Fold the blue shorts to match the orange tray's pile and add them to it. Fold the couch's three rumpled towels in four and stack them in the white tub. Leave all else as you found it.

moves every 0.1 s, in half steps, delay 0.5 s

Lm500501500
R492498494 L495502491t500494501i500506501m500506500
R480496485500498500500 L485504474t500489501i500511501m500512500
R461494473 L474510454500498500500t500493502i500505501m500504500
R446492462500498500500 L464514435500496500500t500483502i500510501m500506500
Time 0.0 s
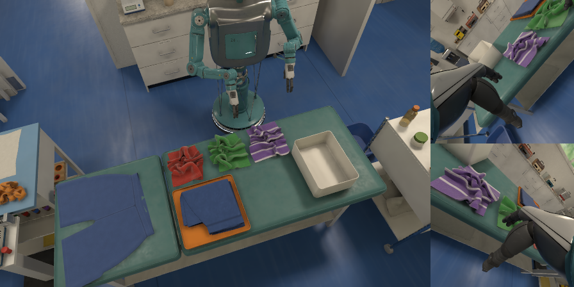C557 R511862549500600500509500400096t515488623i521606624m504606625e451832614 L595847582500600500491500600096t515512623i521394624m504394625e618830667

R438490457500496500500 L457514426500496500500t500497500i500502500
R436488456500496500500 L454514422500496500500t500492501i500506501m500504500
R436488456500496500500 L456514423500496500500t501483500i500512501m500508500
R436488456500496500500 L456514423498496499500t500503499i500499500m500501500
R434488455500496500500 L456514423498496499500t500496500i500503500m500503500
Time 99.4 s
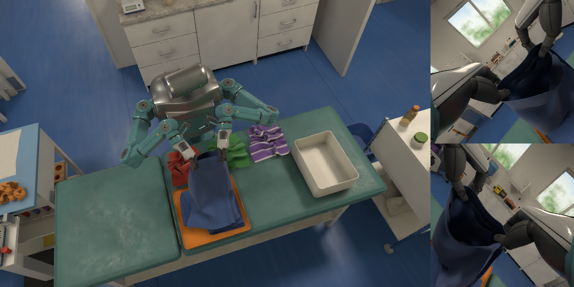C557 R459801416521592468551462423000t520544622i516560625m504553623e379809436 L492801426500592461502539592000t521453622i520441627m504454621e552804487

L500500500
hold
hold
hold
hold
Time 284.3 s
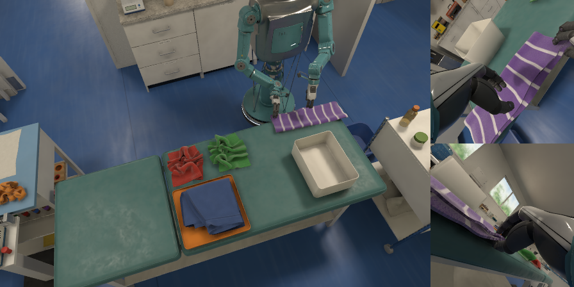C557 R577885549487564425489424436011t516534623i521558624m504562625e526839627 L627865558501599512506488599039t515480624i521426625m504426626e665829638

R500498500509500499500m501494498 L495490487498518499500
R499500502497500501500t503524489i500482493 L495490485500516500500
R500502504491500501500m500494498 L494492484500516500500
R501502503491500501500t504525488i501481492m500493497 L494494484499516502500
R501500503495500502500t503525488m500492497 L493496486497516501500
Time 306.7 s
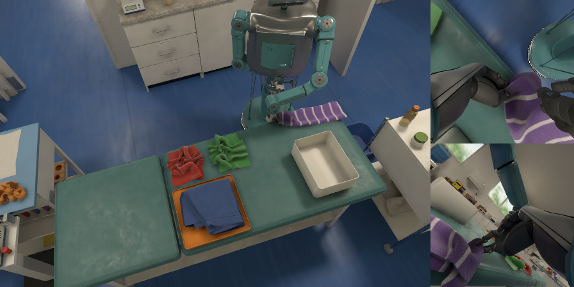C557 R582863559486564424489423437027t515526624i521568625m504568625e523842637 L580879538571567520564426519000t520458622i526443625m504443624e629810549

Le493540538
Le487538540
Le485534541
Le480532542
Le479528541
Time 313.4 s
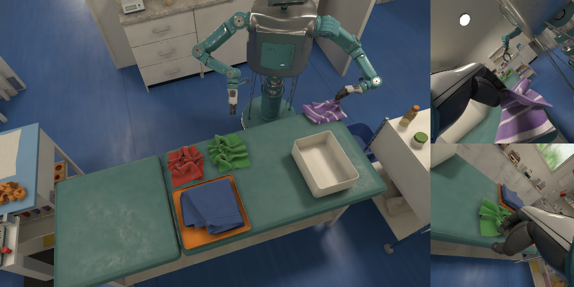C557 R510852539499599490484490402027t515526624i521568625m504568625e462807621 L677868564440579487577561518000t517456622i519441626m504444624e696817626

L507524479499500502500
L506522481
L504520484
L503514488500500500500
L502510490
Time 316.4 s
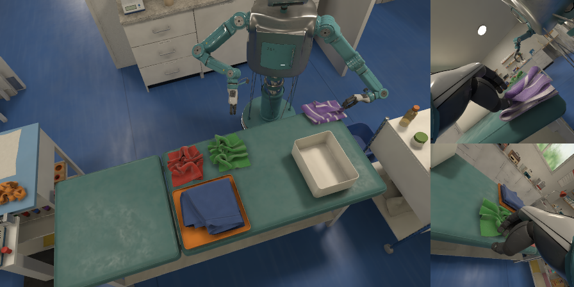C557 R510852539499599490484490402027t515526624i521568625m504568625e462807621 L689875555429567479564574518024t515473624i521433625m504433625e694818595

L496482500504500486500
L496480500503500488500
L496482498503498488500
L496482498503498488500
L496482500503500488500
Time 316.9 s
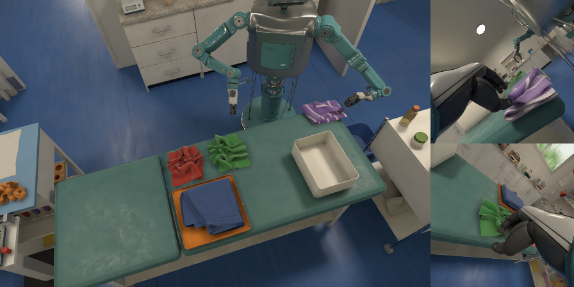C557 R510852539499599490484490402027t515526624i521568625m504568625e462808621 L691872555431570481567571519025t515473624i521433625m504433625e697817603

L496482500505500489500
L496484498505500487500
L496484498504500486500
L496482498504500486500
L496484500503500488500
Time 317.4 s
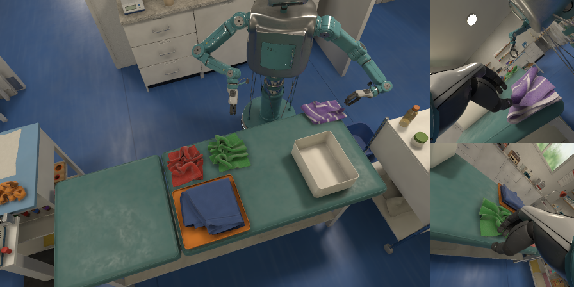C557 R510852539499599490484490402027t515526624i521568625m504568625e462808621 L690867555441579483576562521025t515473624i521433625m504433625e701813615

L497490501
hold
hold
hold
L489490500500500494500t500506500i500494500m500494500e507486514
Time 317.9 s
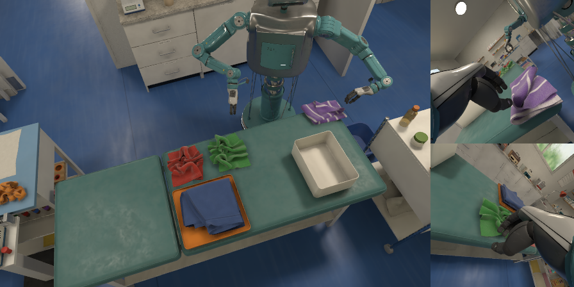C557 R510852539499599490484490402027t515526624i521568625m504568625e462808621 L689863555451586486583551523025t515473624i521433625m504433625e703809621

L477480499504498486500t500508500i500493500m500493500
L462470497507498479500
L451466497509500473500i500497500m500497500
L447470497510500472500
L446476495508500471500
L444484494508500471500
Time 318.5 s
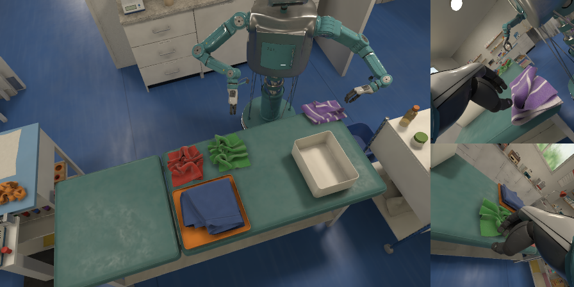C557 R510852539499599490484490402027t515526624i521568625m504568625e462808621 L688861555455588487585547524030t515475624i521430625m504430625e704806624

L442490493507500473500
L446492495506500476500e519468480
L454494496507500479500
L467498497504498484500
L477500499502498490500
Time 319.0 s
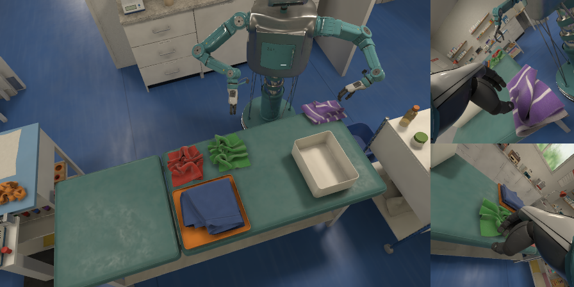C557 R510852539499599490484490402027t515526624i521568625m504568625e462808621 L676854554479598494594522527040t515480624i521426625m504426625e707798629

L487500499502500494500
hold
hold
hold
L483502510500500494500t501499500i500501500m500502500
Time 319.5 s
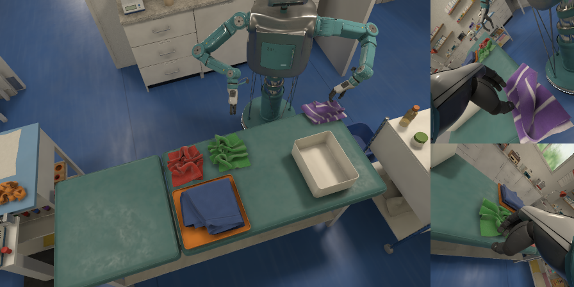C557 R510852539499599490484490402027t515526624i521568625m504568625e462808621 L665853553498600499596502528040t515480624i521426625m504426625e711792623

L465506520503500488500t501495500i500502500m500501500e500502496
L446510530506500481500t500499500i500501500m500501500e499508482
L436514534508500475500e504502458
L433518535509502473500
L439522531509502473500t500501500
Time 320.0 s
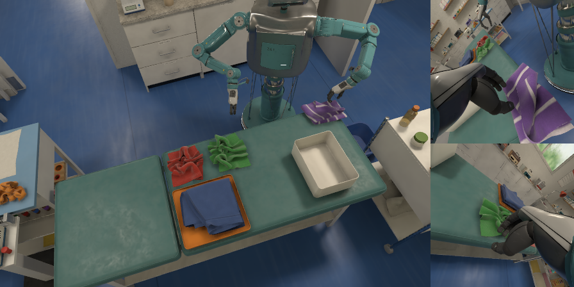C557 R510852539499599490484490402027t515526624i521568625m504568625e462808621 L664853553500600500596500528040t515480624i521426625m504426625e712792622

L453522524508500475500e495506413
Re497492497 L464524518508498475500e477550445
L471528512508498475500e460584466
L476530505506500474500
L481536499507502473500
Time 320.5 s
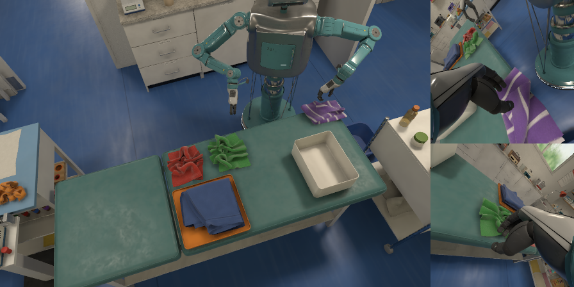C557 R509852539499599490484490402027t515526624i521568625m504568625e462808621 L649857562521598506594478526037t515479624i521427625m504427625e713790608

L486540498509500473500e446570469
L488540497508500475500e451554471
L493536497507500479500
L494530500505502483500
L496524500503502488500
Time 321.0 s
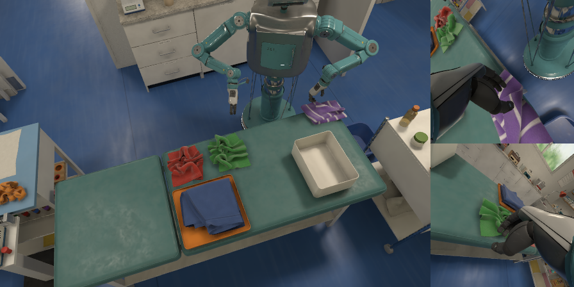C557 R510852539499599490484490402027t515526624i521568625m504568625e462807620 L642864565544589512585455525037t515479624i521427625m504427625e703808597

L498514499500500494500
hold
hold
L506504500
L510510502
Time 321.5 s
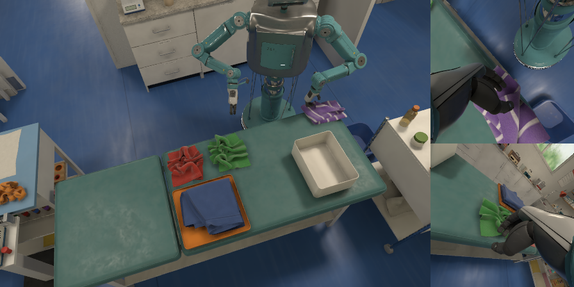C557 R509852539499599490484490402027t515526624i521568625m504568625e462807620 L641873565561578517575437521037t515479624i521427625m504427625e693819592

L512512503501500503500
L514510504500500504500
L514510504t500496500i500502500m500501500
L512510503498500504500t500498500m500502500
L514508504500500500500t500496500i500502500m500501500
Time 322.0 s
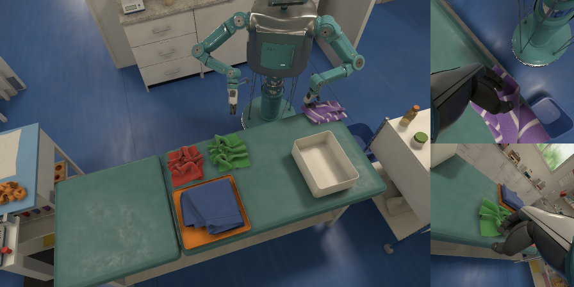C557 R510852539499599490484490402027t515526624i521568625m504568625e462807620 L641874565562577517574436521037t515479624i521427625m504427625e693819593

L514504504502500496500t501490498i500507499m500504499
L513502505500500494500t500501500i500500501m500500501
L513502505500500494500t500494499i500504500m500503500
L513502505503500493500t499502501i500500501m500501500
L514504504503500493500t500498501i500505500m500505500
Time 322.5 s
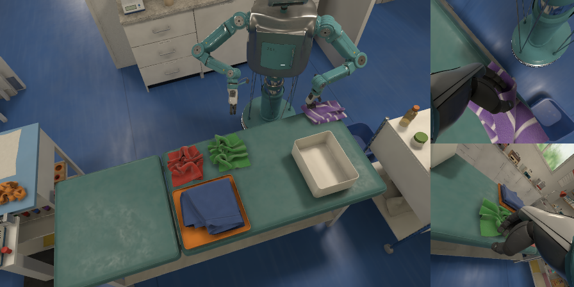C557 R510852539499599490484490402027t515526624i521568625m504568625e462807620 L645877566560578517575438521034t515477624i521429625m504428625e696816595

L509502499t500499501m500505500
L503500497502500496500t500496500i500505499
L500498496t500496500m500505500
L500498496501500498500t501489497i500508498m500503499
L500498496501500498500t502478492i499515495m500507497
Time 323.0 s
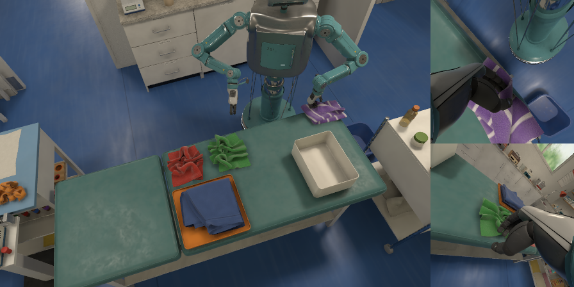C557 R510852539499599490484490402027t515526624i521568625m504568625e462807620 L648878567564575519572433520025t515472624i521433626m504431625e697816595

L500498496502500496500t503471487i499520492m500509496
L500498496500500496500
L500498496500500496500
L499496493i499516493m500503499
L499496493t502480490i499517493m500504499
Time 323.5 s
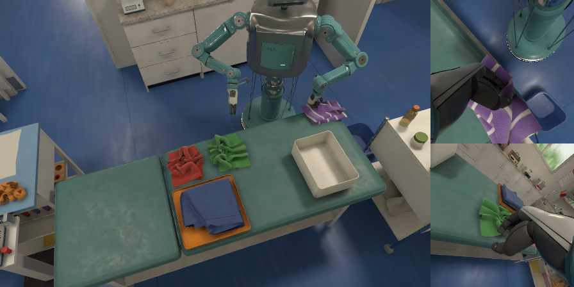C557 R510852539499599490484490402027t515526624i521568625m504568625e462807620 L649878566566573519570431520010t516464623i521441624m504438625e696816594

L497496492t503479490
L497496492t503479490i500518493m501505499
L498496495t503478490i499519493
Li498519492m501505498
Lt502477489i498520492m500505498
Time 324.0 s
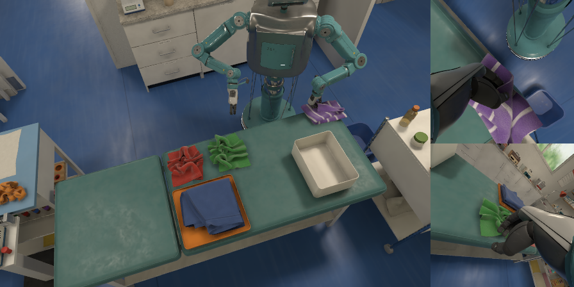C557 R510852539499599490484490402027t515526624i521568625m504568625e462807620 L649877565568571519568429519000t516457621i520444623m504444622e694817592

Li501520491m500505498
Lt503476489i499521491
Lt503475488m500506497
hold
Li499522490
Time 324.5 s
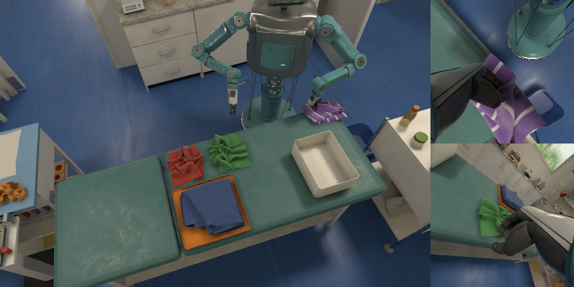C557 R510852539499599490484490402027t515526624i521568625m504568625e462807620 L648876564568571520568429519000t516457622i520444625m504446623e694818592

Lm501506497
L503498499500498500500
L503494497498496506500
L505488493495492511500
L506480490493486517500
L510476487491482522500
L512476486490482524500
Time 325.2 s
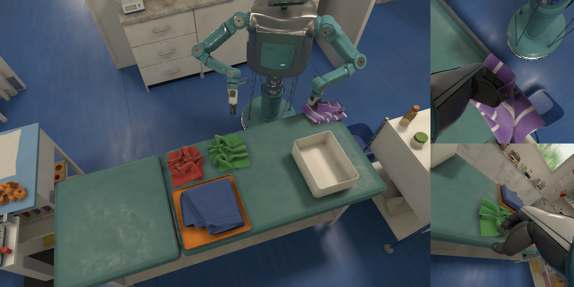C557 R510852539499599490484490402027t515526624i521568625m504568625e462807620 L649876564568571520568429519000t515457622i520444625m504447623e694817592

L512478486488482523500
L512478488488482523500
L512480488489482521500
L512482488489482521500
L512484488487480521500e526442520
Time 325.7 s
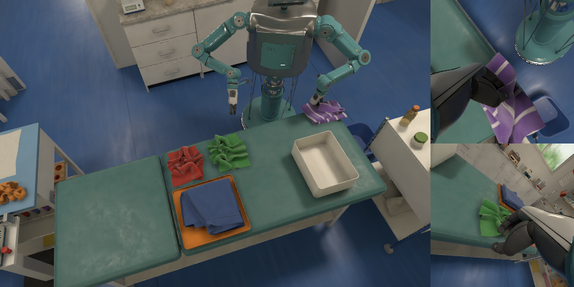C557 R510852539499599490484490402027t515526624i521568625m504568625e462807620 L650872561555580522574441531000t515457622i520444625m504447623e702809595

L512484488486480518500t504474487e521452526
L510486487487478516500e514472534
L510486487485478515500e507488546
L512486488486478514500e499508558
L512486488486476514500e494518565
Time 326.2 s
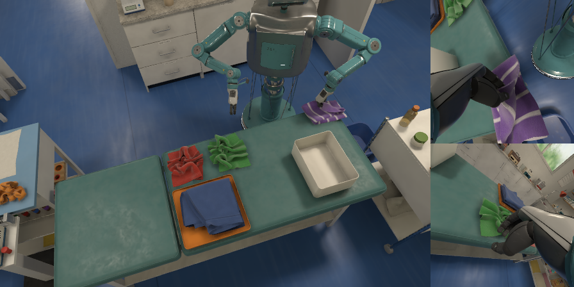C557 R510852539499599490484490402027t515526624i521568625m504568625e462807620 L652867558534592521578460549000t515457622i520444625m504447623e712793600

L514488488486476514500
L513490490485478515500
L511494494485478515500
L512496496484476513500
L513498499484476513500m501507497
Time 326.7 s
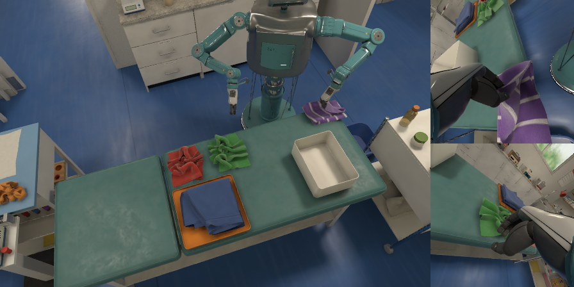C557 R510852539499599490484490402027t515526624i521568625m504568625e462807620 L654863554517598513570479568000t515457622i520444625m504447623e713791613

L515500506483478510500
L518504510482478508500
L516508513482476508500
L517510516482476508500
L517512516480476507500
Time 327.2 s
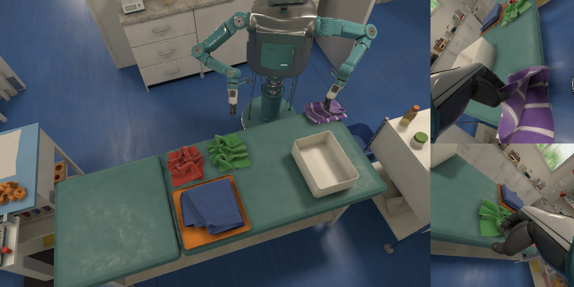C557 R510852539499599490484490402027t515526624i521568625m504568625e462807620 L657861552502600502555498583000t515457622i520444625m504447623e708796631

L518514518480476507500
L516514520482476508500
L516514520480478507500
L514516519479478504500
L511520520480478502500
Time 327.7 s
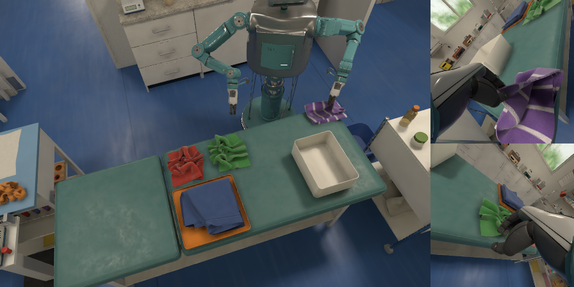C557 R510852539499599490484490402027t515526624i521568625m504568625e462807620 L661863554495599485536516592000t515457622i520444626m504446624e696801650

L509522521478478501500
L508524523478478501500
L506522522482482501500i500523489
L503520519487484501500
L503516514488488502500
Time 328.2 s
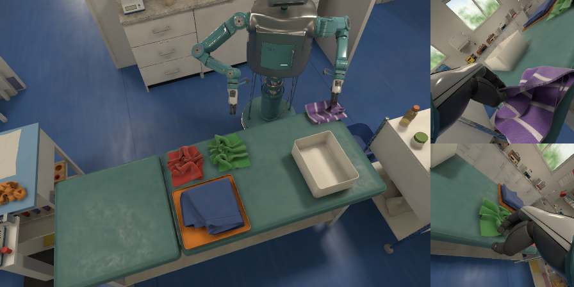C557 R510852539499599490484490402027t515526624i521568625m504568625e462807620 L665866558495594466515535593000t514457622i520444626m504446624e680804664

L502512510491492501500
L502506505
hold
hold
L500496506
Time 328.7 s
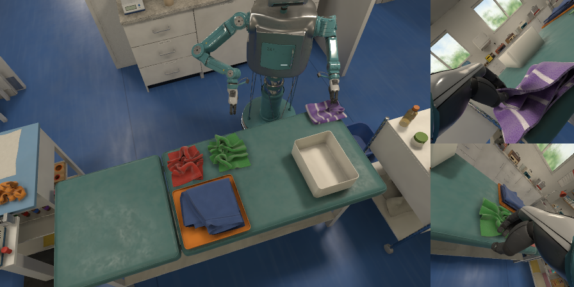C557 R510852539499599490484490402027t515526624i521568625m504568625e462807620 L667872563501587450499550587000t514457622i520444626m504446624e666806670

L498490514500502500500
L497488523499504502500
L495490528499506502500
L491494531500508500500
L489500532500508500500
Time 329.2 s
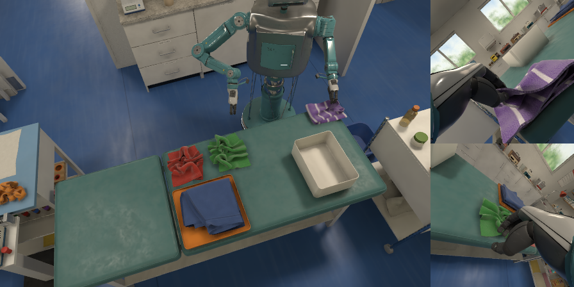C557 R510852539499599490484490402027t515526624i521568625m504568625e462807620 L667872564502585448497552585000t514457622i520444626m504446624e665806670

L490504528500508500500
L490506524500508500500
L490508518
L495508513502504501500
L497504507
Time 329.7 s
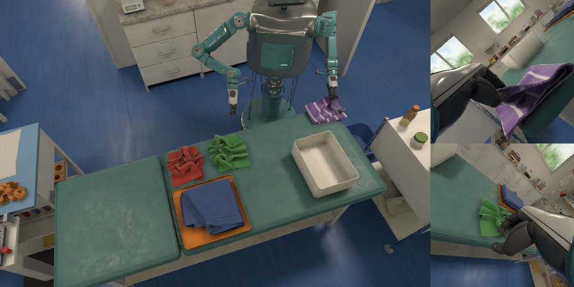C557 R510852539499599490484490402027t515526624i521568625m504568625e462807620 L665870571499585448502552585000t514457622i520444626m504446624e670798673

hold
hold
hold
hold
L500502500498500499500
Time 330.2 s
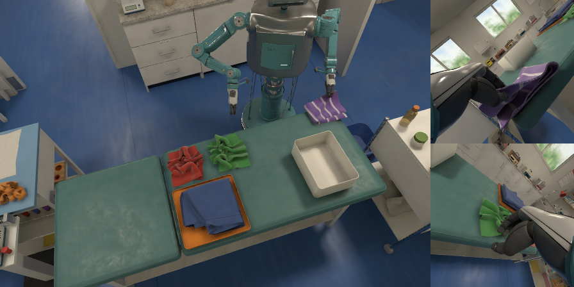C557 R510852539499599490484490402027t515526624i521568625m504568625e462807620 L663872576496586448506552585000t514457622i520444626m504446624e673795673

L500506500496500500500
L501512498494500500500
L501516498494500500500
L501518498496500500500
L500518500496500500500t503481492i500518493m500506498
L500516500496500500500t502496499i501507498m500500499
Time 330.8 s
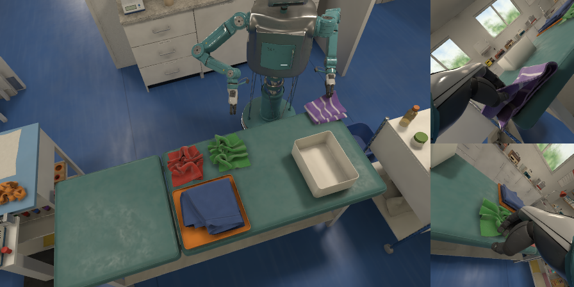C557 R510852539499599490484490402027t515526624i521568625m504568625e462807620 L663872576496585448506552585000t514457622i520444626m504446624e673795673

L500512500491500501500t501506502i501499500m500497501
L501508503488500502500t500507502i500498499m500496501
L500506504491500501500t500509502i499497499m500494502
L498504504491500501500t500506501m500497501
L499504502491500501500t500505500i500496500m500496500
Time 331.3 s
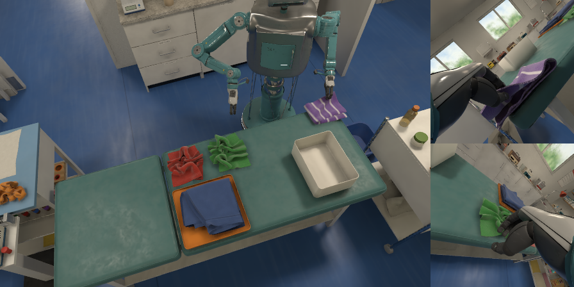C557 R510852539499599490484490402027t515526624i521568625m504568625e462807620 L663876576496583444506556582000t515457623i521444626m504446624e673799671

L501504503493500501500t500501499i500498500m500499499
L500502504493500501500t500503499i500496500m500496499
L500502506493500501500t500502500i500498500m500498500
L500500506492500499500t500505500i500495500m500495500
L501500507492500499500i500497500
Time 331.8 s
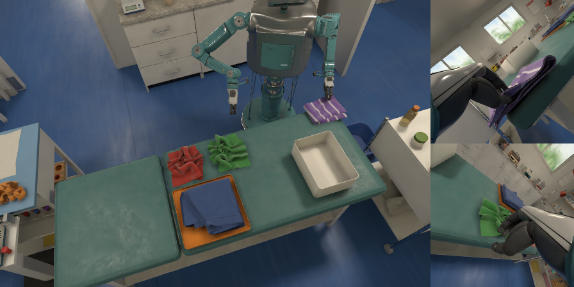C557 R510852539499599490484490402027t515526624i521568625m504568625e462807620 L663878576496577437506564577011t515467625i521440625m504440626e673802669

L501500507494500500500t500505500i500495500m500495500
L501500507496500500500t500503500i500498500m500497500
L500496504499500502500t500504500i500496500m500496500
L500494506504500502500
L501494507504500500500t500504500i500496500m500496500
